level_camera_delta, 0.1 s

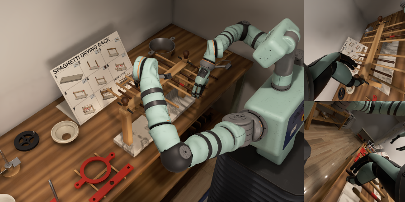R 207 1010 1020, -5 99 -10, -61 -11 -78, 18, tips 12 24 105, 18 55 105, 3 55 106. L -35 864 901, 0 100 0, 33 0 -94, 35, tips 12 -16 105, 18 -63 105, 4 -63 105. Base. Camera 1250, 0 72 70, 100 -1 0

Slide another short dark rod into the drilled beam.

R500500500500500500494t500505500i501497500m500497500 L500500500500500500499t500501500i500499500m499500501 B500500500
